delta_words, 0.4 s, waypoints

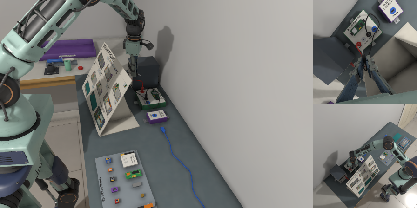R -71 528 968, 1 99 12, -15 12 -98, 10. Base. Camera 702, 5 60 80, 100 -8 0

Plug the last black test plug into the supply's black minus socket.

R left 81 up 3 away 144 tipaway 3 ccw 28 tipleft 2 close 10 B500500500
